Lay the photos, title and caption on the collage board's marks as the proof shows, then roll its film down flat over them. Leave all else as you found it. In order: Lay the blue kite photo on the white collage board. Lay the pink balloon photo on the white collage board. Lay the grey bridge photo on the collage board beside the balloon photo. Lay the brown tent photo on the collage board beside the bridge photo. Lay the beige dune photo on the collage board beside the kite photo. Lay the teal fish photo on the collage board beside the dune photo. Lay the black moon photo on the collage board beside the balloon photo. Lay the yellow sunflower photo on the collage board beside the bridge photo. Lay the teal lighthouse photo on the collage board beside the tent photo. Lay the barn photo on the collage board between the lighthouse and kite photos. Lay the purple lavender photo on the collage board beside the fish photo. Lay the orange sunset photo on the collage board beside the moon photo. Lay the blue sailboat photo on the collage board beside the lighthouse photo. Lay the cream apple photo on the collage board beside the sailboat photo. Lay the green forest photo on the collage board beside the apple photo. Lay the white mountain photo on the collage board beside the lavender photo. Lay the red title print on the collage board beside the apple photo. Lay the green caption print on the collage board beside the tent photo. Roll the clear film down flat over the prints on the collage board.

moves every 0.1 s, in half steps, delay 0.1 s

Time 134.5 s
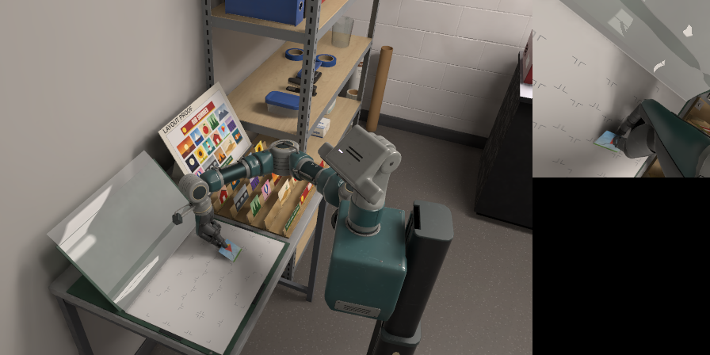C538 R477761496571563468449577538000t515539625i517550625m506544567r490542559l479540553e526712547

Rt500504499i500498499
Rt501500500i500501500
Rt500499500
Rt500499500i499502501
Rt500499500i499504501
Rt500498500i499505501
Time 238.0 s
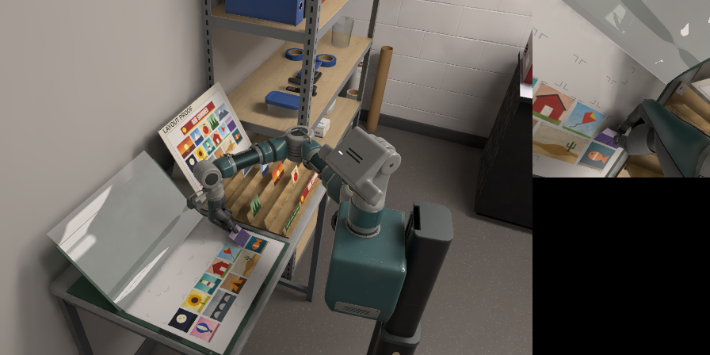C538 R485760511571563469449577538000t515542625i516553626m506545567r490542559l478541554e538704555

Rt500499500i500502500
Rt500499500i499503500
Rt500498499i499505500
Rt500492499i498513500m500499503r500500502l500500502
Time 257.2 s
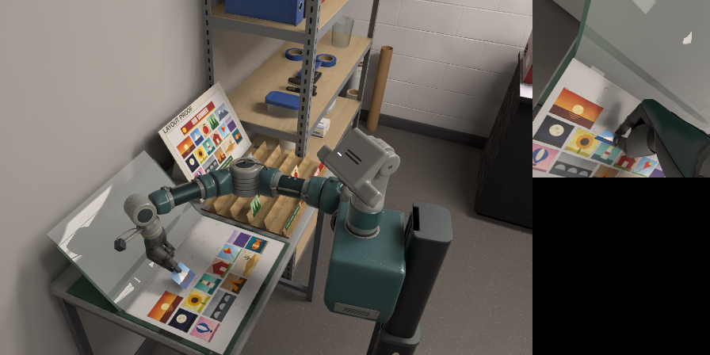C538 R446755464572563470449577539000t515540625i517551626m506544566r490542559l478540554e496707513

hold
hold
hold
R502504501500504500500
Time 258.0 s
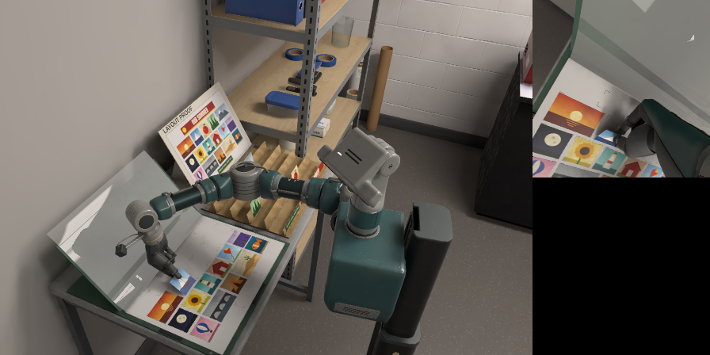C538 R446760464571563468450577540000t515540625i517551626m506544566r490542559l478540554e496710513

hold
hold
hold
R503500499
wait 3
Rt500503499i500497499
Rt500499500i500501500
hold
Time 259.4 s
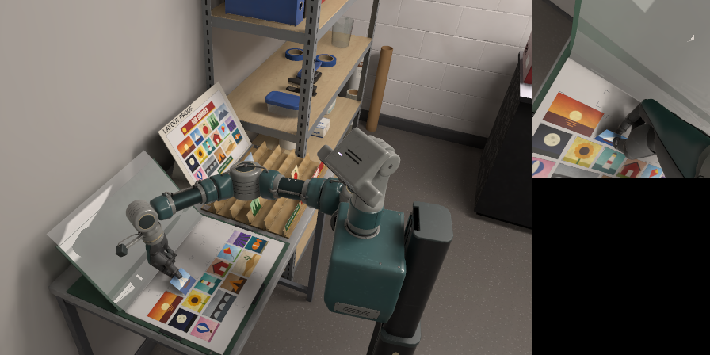C538 R446760464571563468450577540000t515537625i517553626m506544566r490542559l478540554e497710513

Ri498510500m500499505r500500503
Rm500499505r500501503
Rm500500505r500500502l500500502
Rm500500502r500500502
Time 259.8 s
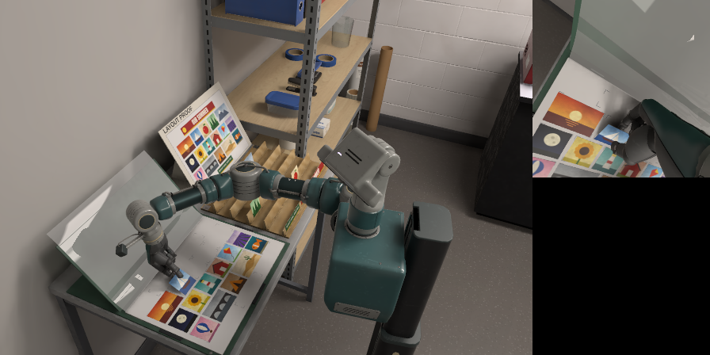C538 R446760464571563468450577540008t515530625i515563626m506543571r490542562l478540556e497710513

Rm500500502r500500502
R481492506504500508500m500500502r500500502l501500502e492482491
R446476525510500520500
R445450539512500527500r500499501
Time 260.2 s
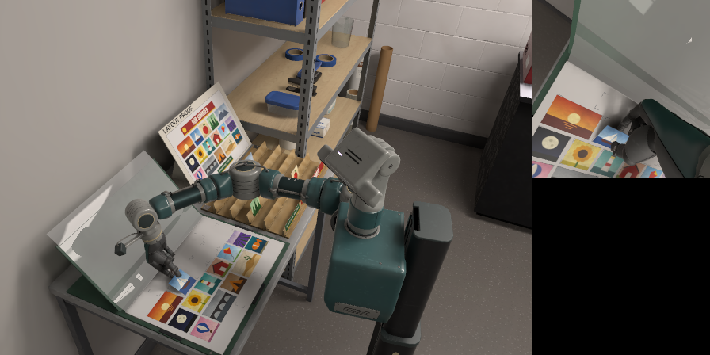C538 R443759465568566469447574541009t515529625i515564626m506543574r490542564l478540558e496709513

R487426546511500525500l500499501
R534426557508500520500r500499501
R563448573508500515500
R572476582506500513500
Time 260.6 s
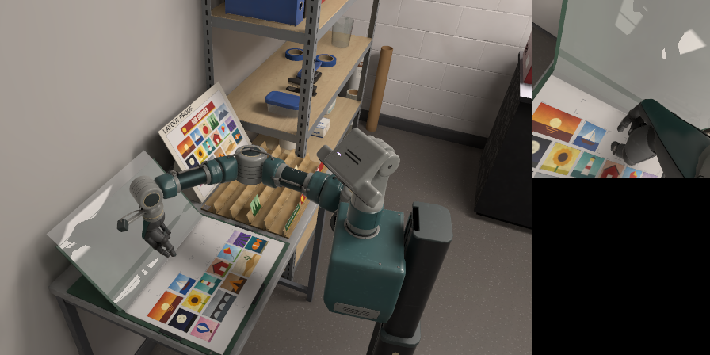C538 R442747476556578474436561546009t515529625i515564626m506543574r490541565l478539559e500700521

R574492585505500510500l501500500e575496592
R574498583504498508500e582494585
R576498583504498508500
R578498584504500508500
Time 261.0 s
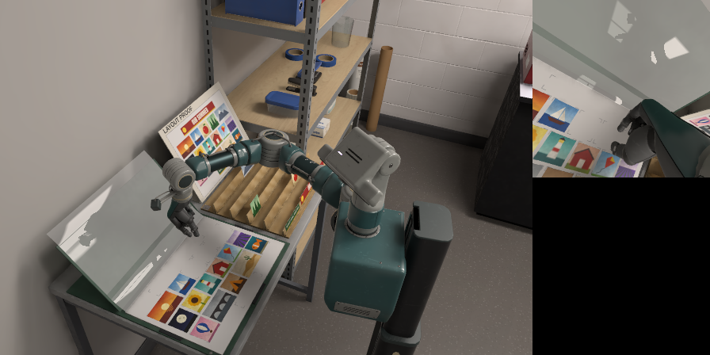C538 R459745497549584478431554548009t515529625i515564626m506543574r490541566l479539559e520699544

R576496583503500509500
R576498583503498509500
R575498585506498508500
R575498585506500508500
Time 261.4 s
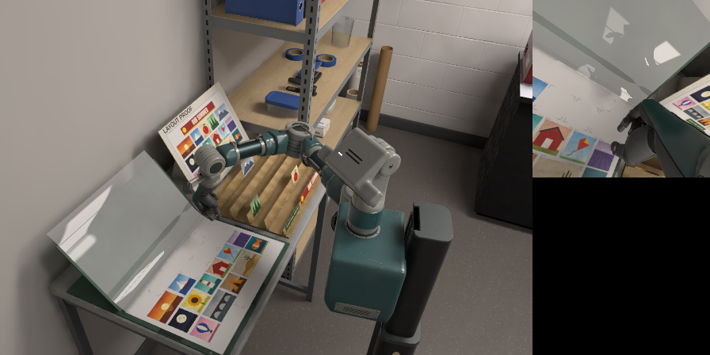C538 R474745515543588480427547549009t515529625i515564626m506543574r490541566l479539559e542700557

R576498583504500508500
R576498583503498509500
R575498585505498510500
R575498585505500510500
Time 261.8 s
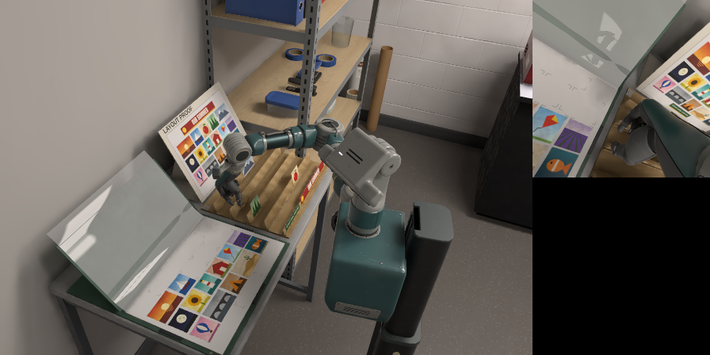C538 R490745533537591483423540550009t515529625i515564626m506543574r490541566l479539559e567699562

R576498583505500510500
R576498583505500510500
R577498586506500508500
R575498585504498508500
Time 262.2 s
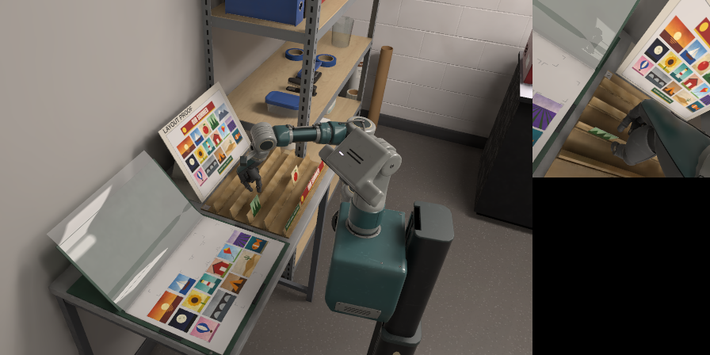C538 R503745549531594486421534551009t515529625i515564626m506543574r490541566l479539559e586698562

R575498585503498509500e604492471
R576498583505500510500e595498466
R578498584505500510500
R576498583505500510500
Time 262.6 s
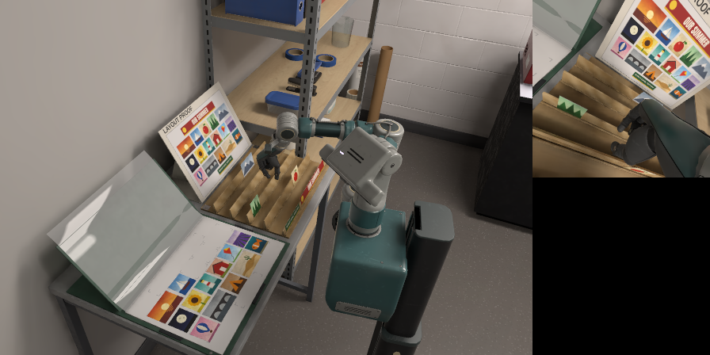C538 R518745567525596489419527552009t515529625i515564626m506543574r490541566l479539559e607696555

R575498585505500510500
R570510575505500510500e555502465
R562532562504500508500e545508470
R546546540503500505500
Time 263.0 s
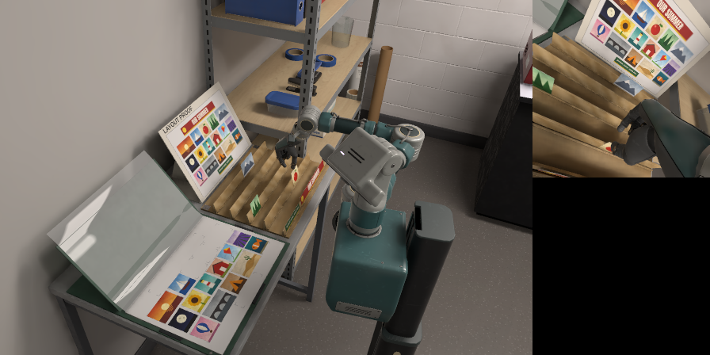C538 R533747584518598492417520552009t515529625i515564626m506543574r490541566l479539559e621696548

R524548516
R506536500
R499516496
hold
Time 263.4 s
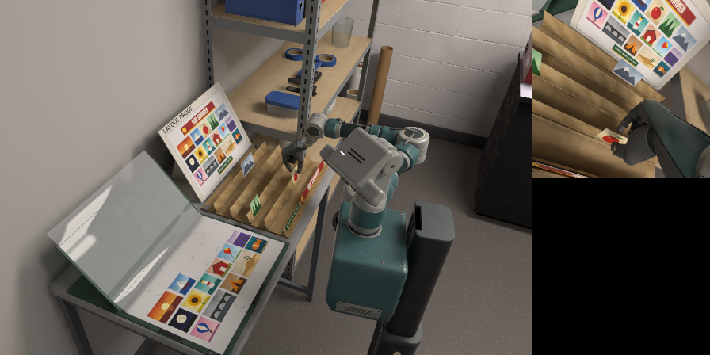C538 R538755588517598492417518552009t515529625i515564626m506543574r490541566l479539559e625697545

hold
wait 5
R499500497t500506500i501494500
hold
Rt500506500i501494500
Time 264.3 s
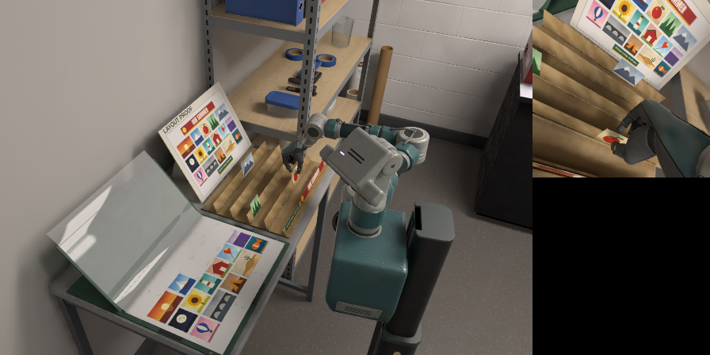C538 R537755588517598493417518552006t515532625i516561626m506543574r490541566l479539559e625697545

R499498497t500506500i500494500
Rt500505500i500494500
Rt500505500i501494500
R501486498t500503499
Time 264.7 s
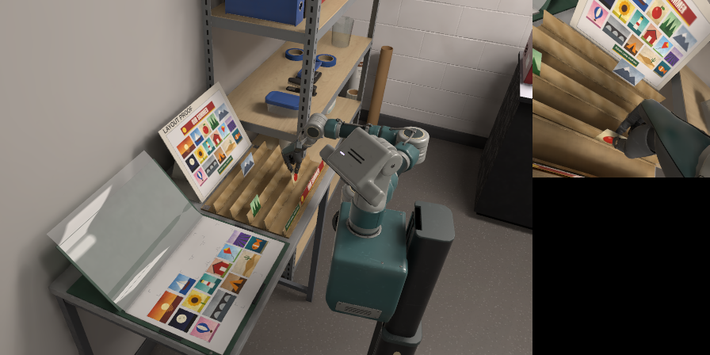C538 R537755588517598493417518552000t515539625i516554626m506543575r490541566l479539559e625697545

R501462496t500506498i501493498m500500498r500500499l500500499
R501434492t501507498m500500497r500500497l500500497
R499410485t501508498i501494498m500500497e500504500
R483416467499500497500m500500497r500500497
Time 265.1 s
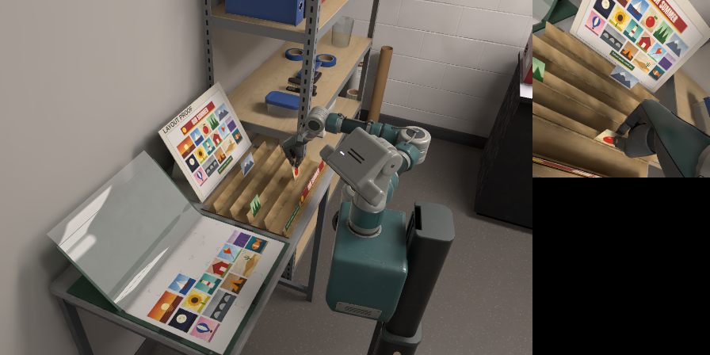C538 R537743587517598493417518552000t515540625i517551626m506543572r490541563l478539557e625696544

R456448440495500490500m500500497r500500497l501501498
R433482420493500483500m500500497l501501498
R423498412493500483500
R423502412495500484500m500500497r500501498l500501498
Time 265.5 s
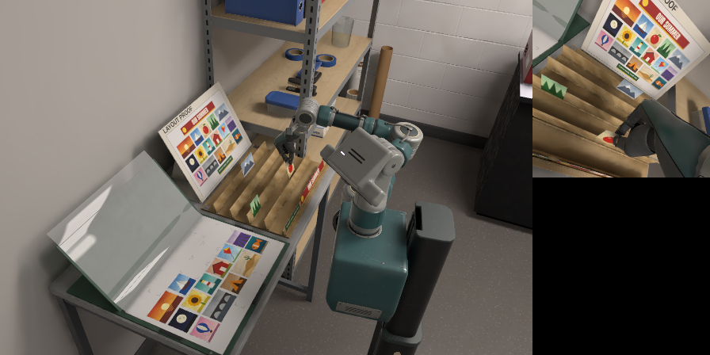C538 R527737572525596489419527552000t515540625i517550625m506543569r490541561l479540555e615695551

R426502411494500486500
R428502410492500485500
R428502410492500485500
R428504411493500483500
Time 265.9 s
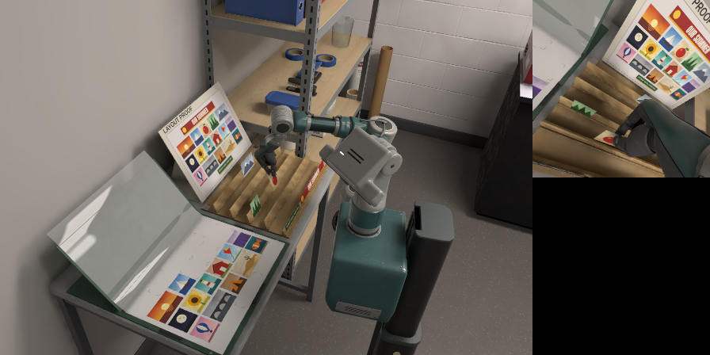C538 R512737554535592485422538550000t515540625i517550625m506543566r490541559l478541553e595696559

R428502411494500486500
R428502411494500486500e378510513
R428502410492500485500
R428506410492500485500e376504494
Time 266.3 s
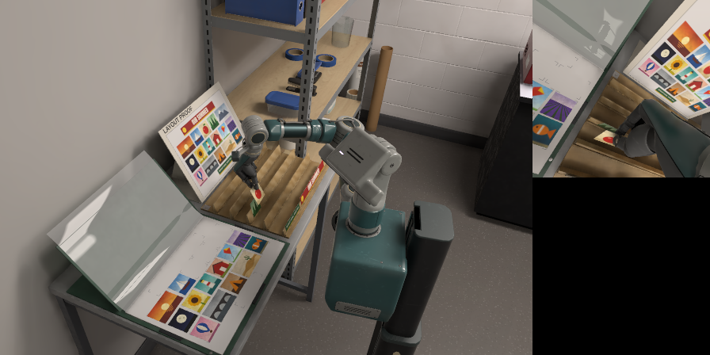C538 R497737536545587481427549548000t515540625i517550625m506543566r490541559l478541553e569699562

R430512410494500486500e383504485
R432514413494500486500
R432518411494500486500
R432522411494500486500
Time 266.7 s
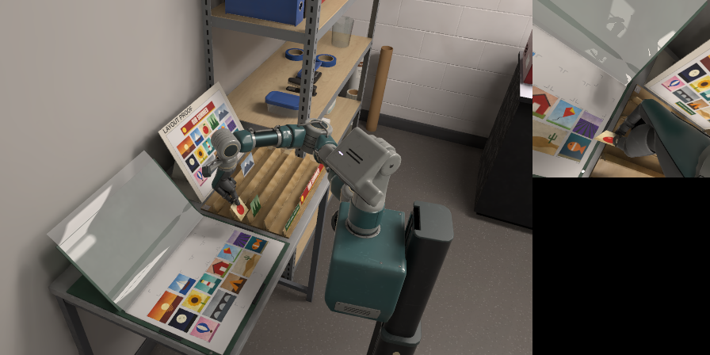C538 R484740520554581477432558546000t515540625i517550625m506543566r490541559l478541553e551700559

R432524411494500486500e394504451
R434524411494500486500e403494448
R434522411494500486500e408498441
R434524411494500487500e410508433
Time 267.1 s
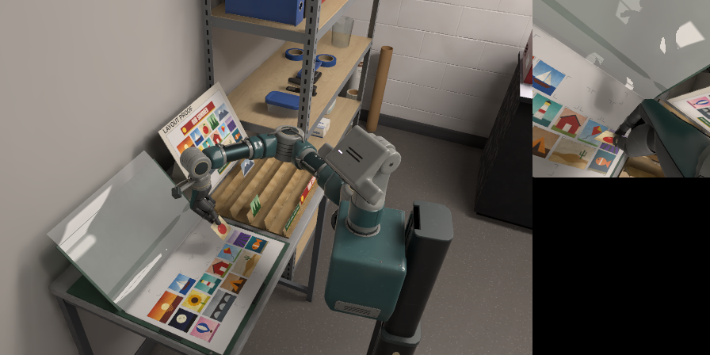C538 R468745500564573474440568543000t515540625i517550625m506543566r490541559l478541553e523700546

R434524411494500487500e409502422
R439528417494500487500e420496422
R446534428495500488500e432500423
R462544448496500492500t502508498i500496499m500501500
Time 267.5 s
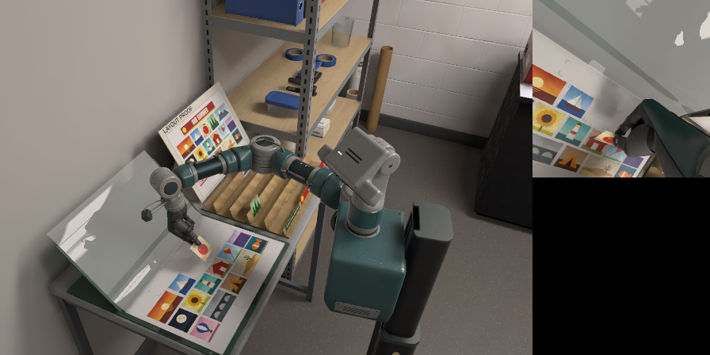C538 R457750485570565471447575540000t515540625i517550625m506543566r490541559l478541553e510700534

R480548470
R495538490
R503520497
hold
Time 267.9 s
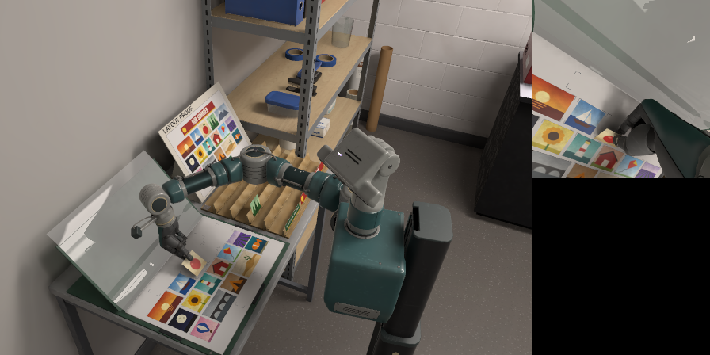C538 R453758480572563470449577538000t515541625i516552626m506544566r490541559l478541553e504704526

hold
R501498498
R501502498
R503510497498500499500
R505512497497500501500
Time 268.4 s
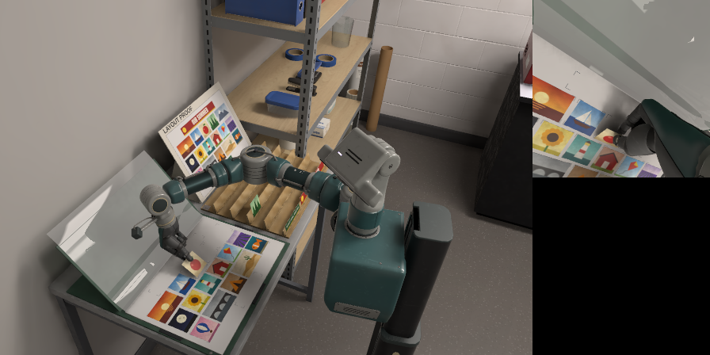C538 R453759479571563470448577538000t515541625i516552626m506544566r490541559l478541553e504705526

hold
R503500499
hold
hold
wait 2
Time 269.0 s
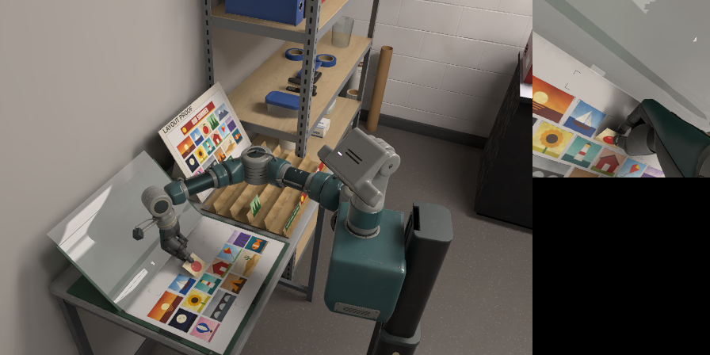C538 R453760479571563469448577538000t515541625i516552626m506544566r490541559l478541553e504706527

R503500497
hold
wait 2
R500498500500498500500
R498496499
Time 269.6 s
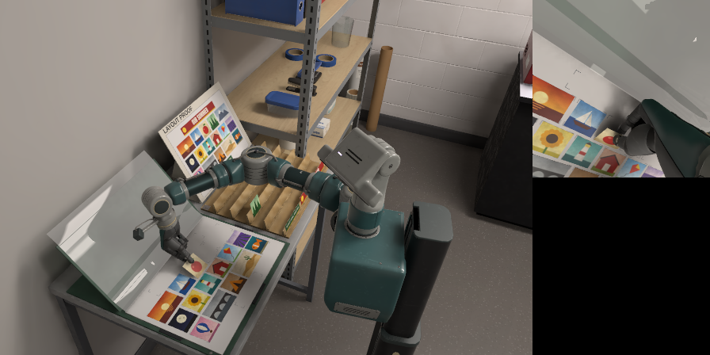C538 R453761479571563469448577538000t515541625i516552626m506544566r490541559l478541553e504706527

R499498497498498499500
hold
R501502498
hold
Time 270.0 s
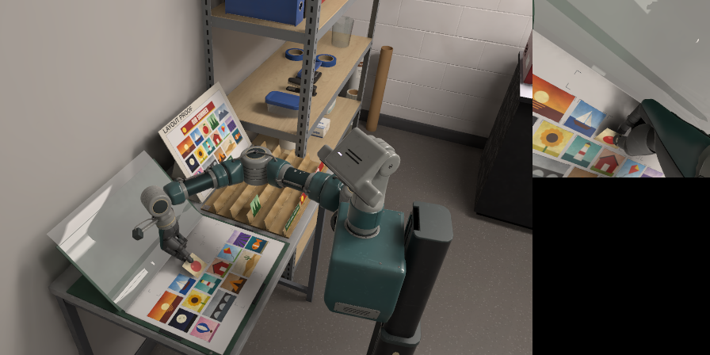C538 R453760479572563470448577536000t515541625i516552626m506544566r490541559l478541553e504706527

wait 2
Rt501503499i501497499
Rt500499500i500501500
hold
Rt500498500i499501500
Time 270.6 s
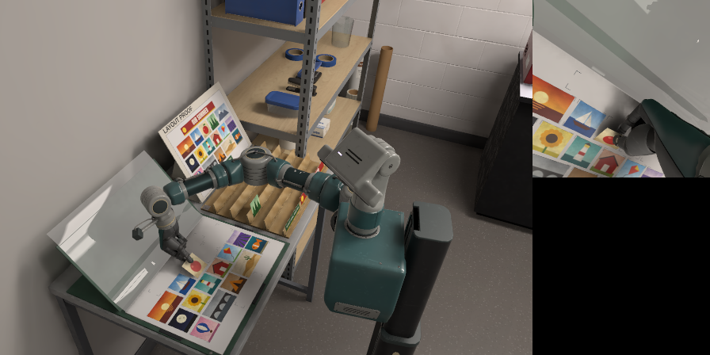C538 R453761479572563470448577536000t515540625i517553626m506544566r490541559l478541553e504706526

Rt500498500i499502500
Rt500497500i499503500
Rt500492500i499508500m500499503r500500502l500500502
Rt500491500i499509500m500499505
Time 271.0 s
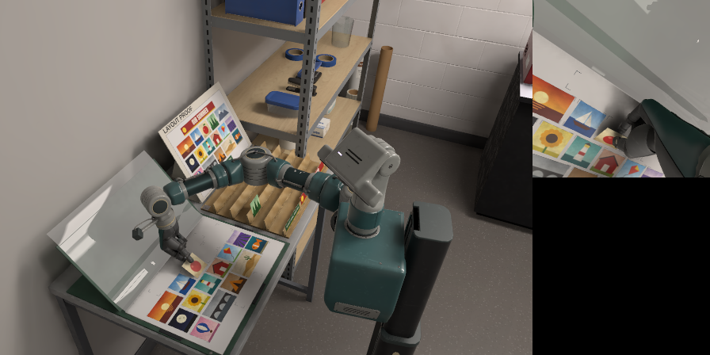C538 R453761479572563470448577536000t515538625i516555626m506544566r490541559l478541553e504706526

hold
Rm500500504r500500502l501498503
Rt500499500l501498503
Rm500500502r500500502
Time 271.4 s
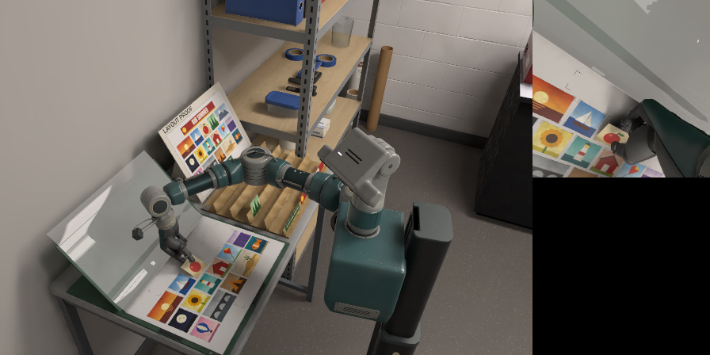C538 R453761479572563470448577536009t515530625i515564626m506543572r490541562l479540556e504706526

Rm500500502r500500502l500500502
Ri500500499r500500502
Rr500500502
Rl500500501
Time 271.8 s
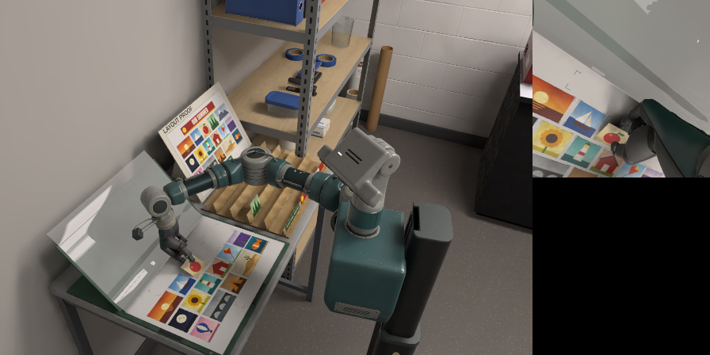C538 R453761479572563470448577536009t515529625i515564625m506543574r490541564l479539559e504706526

R481490506504500508500r500499501
R446476523510500520500r500499501
R444452537512500527500
R486426544511500525500
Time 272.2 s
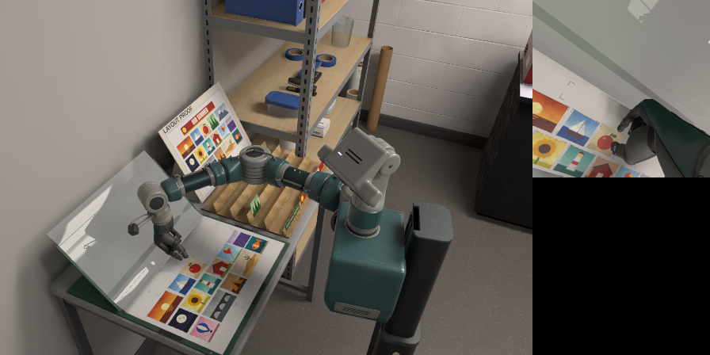C538 R444756484564572473440569540009t515529625i515564625m506544575r490540566l478539560e503702525

R533424555510500522500
R563444566508500520500e572468582
R577472575508500520500e589480588
R580488576508500520500e596490581
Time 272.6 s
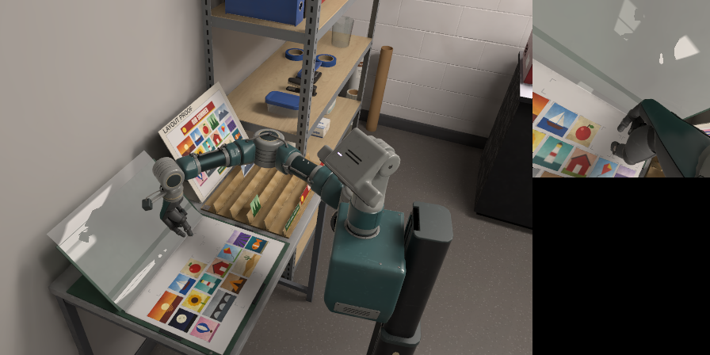C538 R452746496554581477431558544009t515529625i515564625m506544575r490540566l478539560e512697537

R580496576509500518500
R580498576507502517500
R582498577507502517500
R582496577509500518500
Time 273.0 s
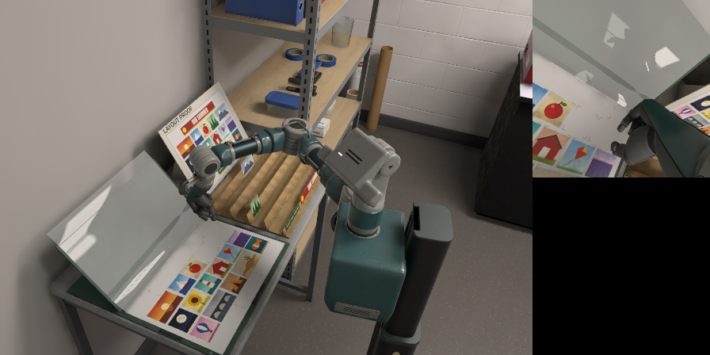C538 R468745512542589482424545547009t515529625i515564625m506544575r490540566l478539560e534696553

R582496577509500518500
R582498577508500520500
R582498579508500520500
R582498579509502518500
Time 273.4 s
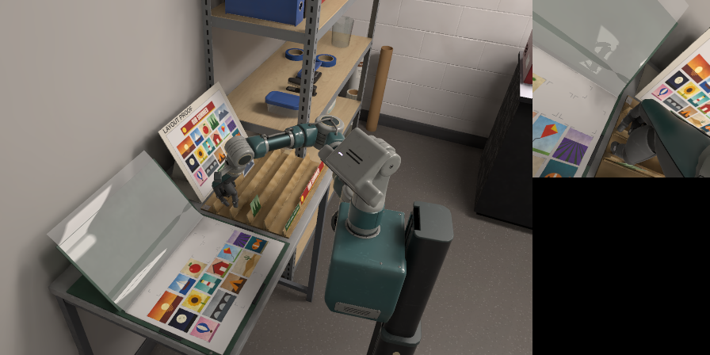C538 R486745531527596488418529550009t515529625i515564625m506544575r490540566l478539560e568698562

R576510571508502515500
R568532556506500514500
R550546535505500510500
R527548515
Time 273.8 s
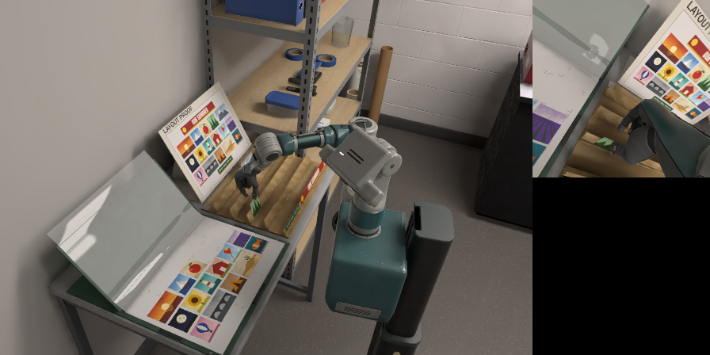C538 R500750544517598493416518552009t515529625i515564625m506544575r490540566l478539560e591698560

R508536501
hold
hold
hold
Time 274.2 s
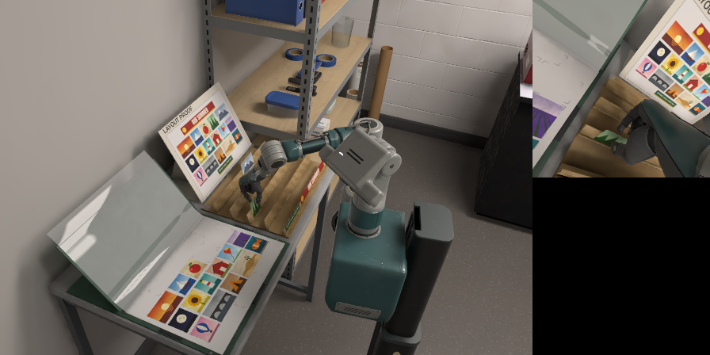C538 R500755544517598493416518552009t515529625i515564625m506544575r490540566l478539560e593698560

Rt500505499i500499500
Rt500507500i500497501
R501500498
Rt500505500i500496500
Rt500505500i501493500
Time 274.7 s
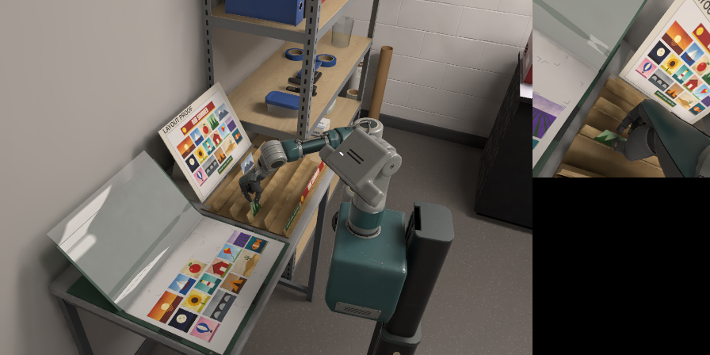C538 R500755544517598493417518552002t515536625i515561626m506544575r490540566l478539560e593698560

Rt500505500i501493500
Rt500500499i501494500
Rt500504499i500496499
R501494496t501508498i501495498m500500498r500500498l501500499
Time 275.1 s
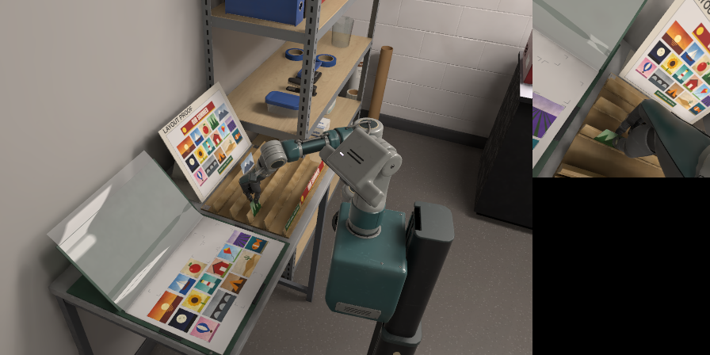C538 R501755544517598493417518552000t515538625i516553626m506544575r490540566l478539560e593698560

R504474495t501508498i501495498m500500497r500500497l501500497
R501450490500500500500i501497499m500500497
R486442472496500492500i500496499m500500497r500500497
R465450453493500483500t500504499m500500497r500500497l500500498
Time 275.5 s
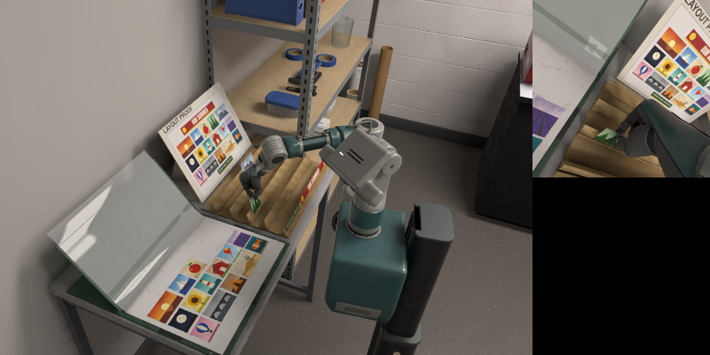C538 R500747542518598492417520552000t515541624i517553625m506544571r490540563l479539557e590698561

R439476434490500474500i500494498m500500497
R425498421487500468500t500505499i501494498m500500497r500501498l500501498
R418512415486500466500t501506498
R423514414488500467500m500500498r500501499l500501499
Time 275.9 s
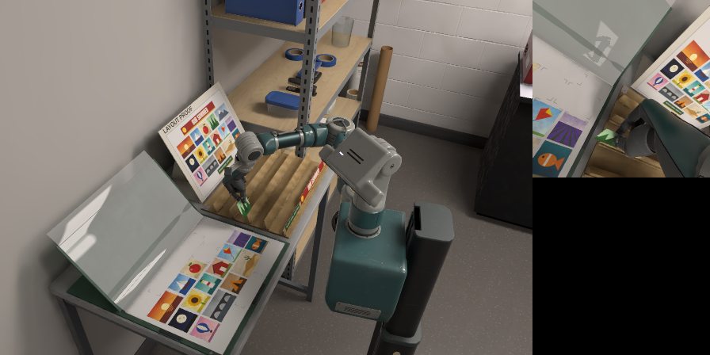C538 R488745529535592485422538550000t515540625i517552625m506544568r490541560l479540555e569699562

R425516413488500467500
R428516411487500468500
R428518411485500468500e372482442
R429520414487502468500e381480432
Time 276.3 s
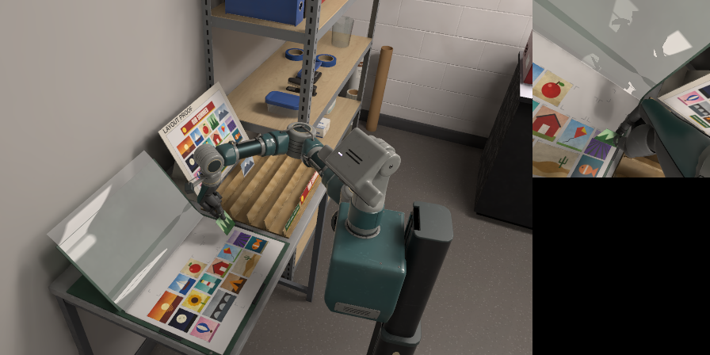C538 R473748511556579476434560545000t515541624i517552625m506544566r490541560l478540554e538701555

R434524424488502471500
R446538434490500474500
R467544458492500485500
R487546477
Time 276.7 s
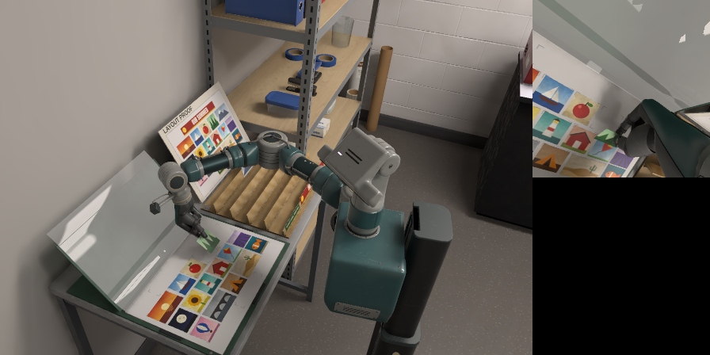C538 R461754496572563470449576539000t515541624i517552625m506544566r490541560l478540554e516700540

R500528494
hold
R501500498
hold
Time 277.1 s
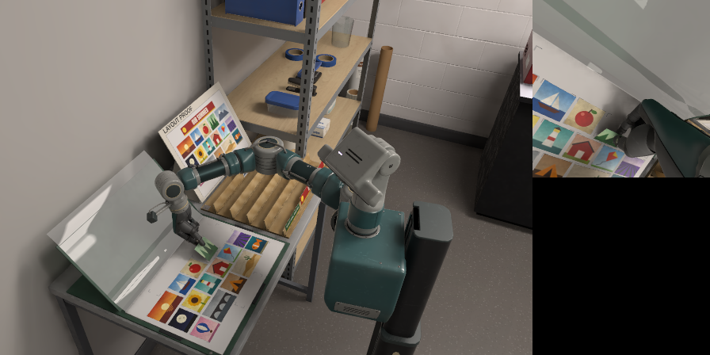C538 R460759495572563469449577539000t515541624i517552625m506544566r490541560l478540554e513704537

hold
R501506498
R501510498497498501500
R501510498
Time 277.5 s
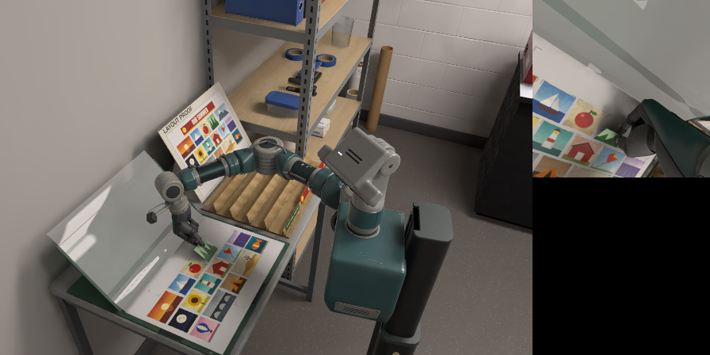C538 R460760495572563469449577538000t515541624i517552625m506544566r490541560l478540554e513704537

hold
R503500499
hold
hold
R501496498
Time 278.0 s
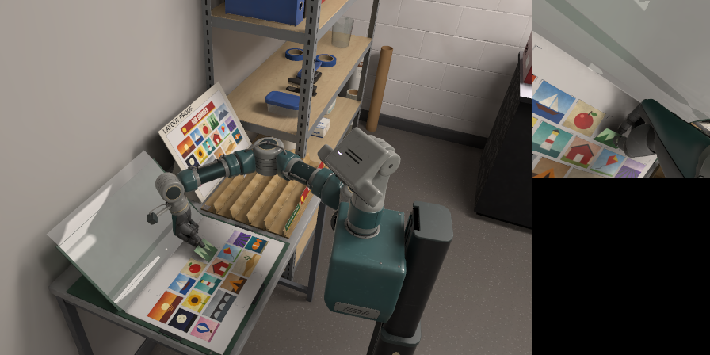C538 R460761495572563469448577537000t515541624i517552625m506544566r490541560l478540554e513705537

R498496499
hold
R501502498
hold
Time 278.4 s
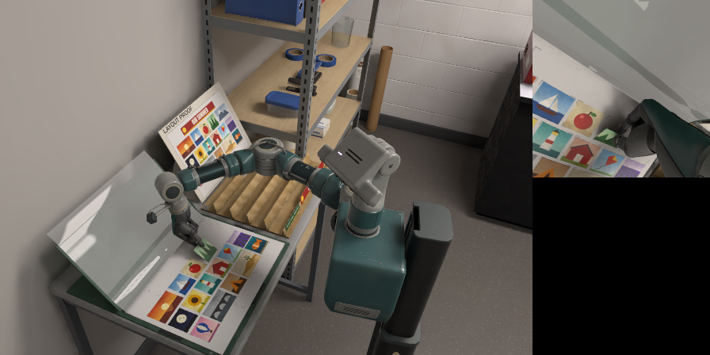C538 R459760495572563469448577537000t515541624i517552625m506544566r490541560l478540554e513705537

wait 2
Rt500503499i500497499
Rt500499500i500499500
Ri500501500
Rt500499500i500502500
Rt500498500i500503500
Rt500497500i499503500
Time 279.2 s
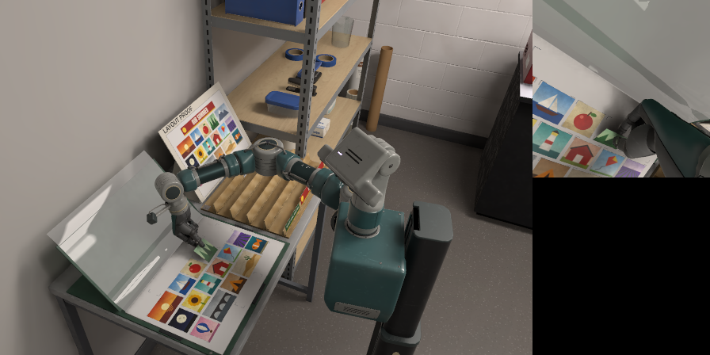C538 R459761495572563469448577537000t515539625i516554625m506544566r490541560l478540554e513705537

Rt501492500i499509500m500500502r500500502l500500502
Rt501492500m500501504r500499503l500499503
Rt500494500i499507500r500498503l500499504
Rm500501503r500499503l501499503
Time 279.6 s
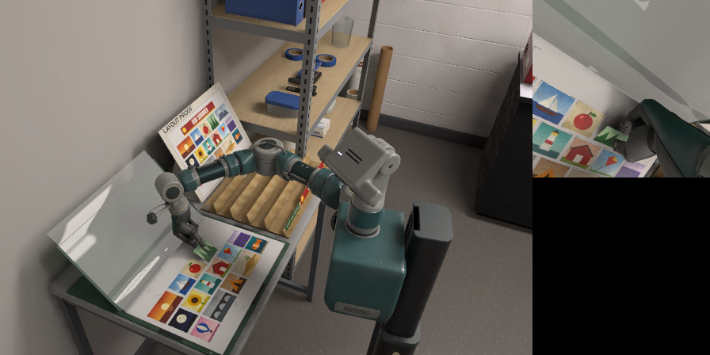C538 R459761495572563469448577537005t515533625i516560625m507544568r491541562l478540556e513705537

Rm500500502l500500502
Rm500500502r500500502
R481490506502500507500l500500501
R444474524508500521500m500500502r500501501
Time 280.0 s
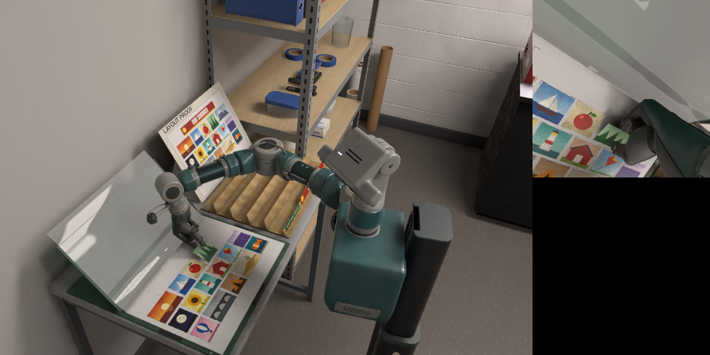C538 R459761495572563469448577537009t515530624i515563625m507545572r491540565l478539559e513705537

R443448540512500529500
R486422550511500525500e526454529
R527424566510500520500m500499501e555454551
R546448584509500518500
